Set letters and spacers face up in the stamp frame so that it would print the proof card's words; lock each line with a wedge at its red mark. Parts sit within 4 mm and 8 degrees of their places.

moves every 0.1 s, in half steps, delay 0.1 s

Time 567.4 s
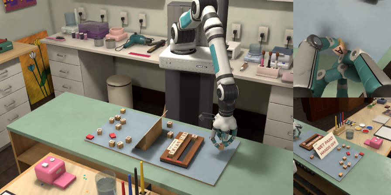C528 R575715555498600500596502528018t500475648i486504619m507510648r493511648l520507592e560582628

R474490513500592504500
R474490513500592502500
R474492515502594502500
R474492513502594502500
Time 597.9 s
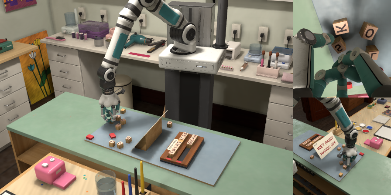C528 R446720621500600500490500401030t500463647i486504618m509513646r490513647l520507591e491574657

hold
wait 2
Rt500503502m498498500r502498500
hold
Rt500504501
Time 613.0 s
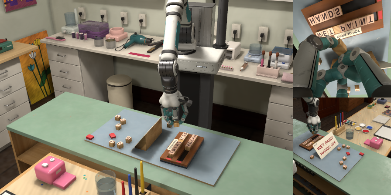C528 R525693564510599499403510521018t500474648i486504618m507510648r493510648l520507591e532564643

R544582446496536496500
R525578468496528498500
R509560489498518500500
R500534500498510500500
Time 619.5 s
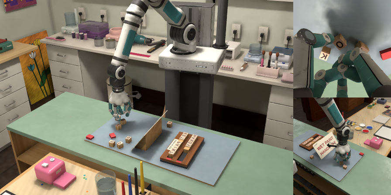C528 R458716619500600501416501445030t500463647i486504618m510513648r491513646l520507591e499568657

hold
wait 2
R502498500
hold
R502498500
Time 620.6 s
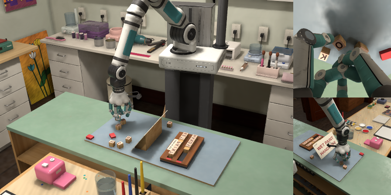C528 R459717619500600501416500445030t500463647i486504618m510513648r491513646l520507591e499568657

R500516502
R500508502
R500502502
hold
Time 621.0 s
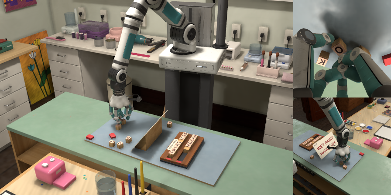C528 R459720619500600501417500445030t500463647i486504618m510513648r491513646l520507591e497571655

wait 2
Rt500502502m498498500r501498500
hold
Rt500503501m498498500
Rt500506500m498497499r502498500
Rt500507499m497496498r502498500
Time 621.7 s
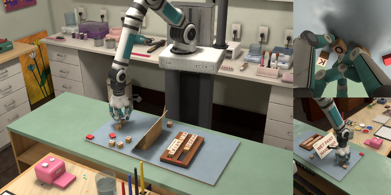C528 R459720619500600501417500445026t500465648i486504618m508512648r492512646l520507591e497571655

Rt500507499m497496498
Rt500506499m497496498r502498500
Rt500508497m497496498r502498500
Rt500509497r502497499
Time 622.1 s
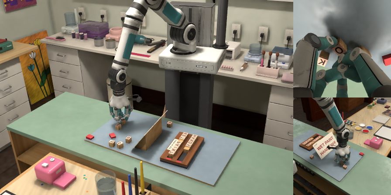C528 R459720619500600501417500445019t500472648i486504618m507509647r493510647l520507591e497571655

Rt500509497m497495497r503496498
Rt500509497
hold
R502494502t500507497
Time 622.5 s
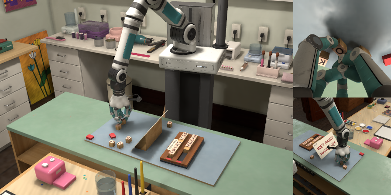C528 R459720619500600501417500445018t500474648i486504618m507510648r493510648l520507591e497571655

R502472502
R504446498
R518422482500506500500
R538410464500514498500
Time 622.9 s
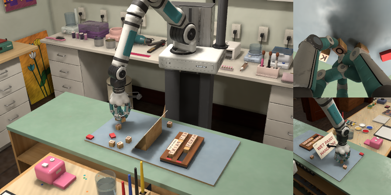C528 R459715618500600501417500445018t500474648i486504618m507510648r493511648l520507591e500567657

R564418440500520498500
R582434422502522496500
R592450411503526494500
R594462409501532494500
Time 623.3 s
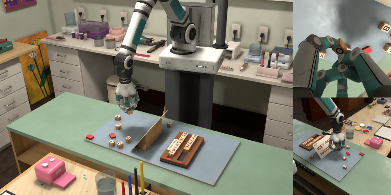C528 R471698607501600501410501456018t500474648i486504618m507510648r493511648l520507591e512559659

R596470409501538494500
R598474408501540494500
R598478406501542494500
R596484405499544494500
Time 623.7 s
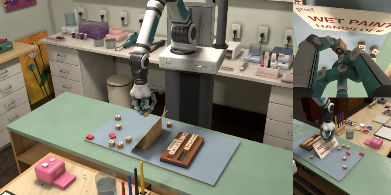C528 R494691584505600502401505484018t500474648i486504618m507510648r493511648l520507591e523560651

R596492407499546494500
R596502407499544494500
R596518409497542494500
R589536413497538494500
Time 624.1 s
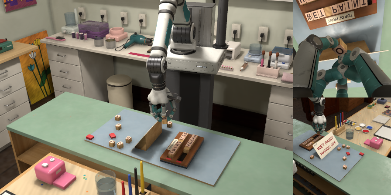C528 R513690566509600500401509513018t500474648i486504618m507510648r493511648l520507591e529564644

R576564427496536496500
R556586445496532498500
R531584471496524498500
R511566489498516498500
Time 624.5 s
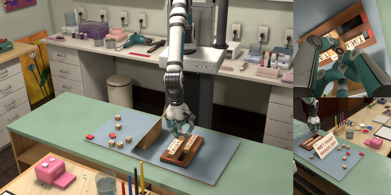C528 R530702550511599496408511538018t500474648i486504618m507510648r493511648l520507591e534576631

R500536500498510498500
R498512502
hold
R498498504
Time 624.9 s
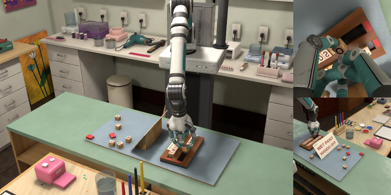C528 R531711548511599495412513545018t500474648i486504618m507510648r493511648l520507591e534581627

hold
hold
R498498504
R496498504
hold
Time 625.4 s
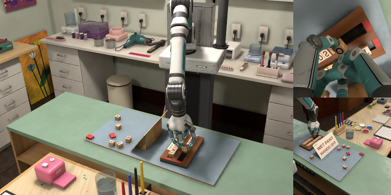C528 R531711549511599495412513545018t500474648i486504618m507510648r493511648l520507591e534581627

hold
hold
R499508506494500499500
R499520508492502499500
R497522508494502499500
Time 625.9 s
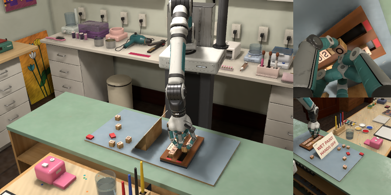C528 R531713549512599492412514545018t500474648i486504618m507510648r493511648l520507591e534581628

R497516506
R496506504
R495502506
R500502504505500509500
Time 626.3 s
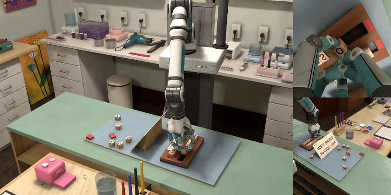C528 R530716549512599490412515545018t500474648i486504618m507510648r493510648l520507591e533582627

R506504503510500519500
R510506501511500525500
R510506503512500523500
R506502503508500517500
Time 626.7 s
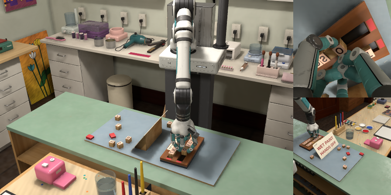C528 R532717550499600497411500546018t500474648i486504618m507510647r493510648l520507591e537583625

R502500504
R501498506
hold
hold
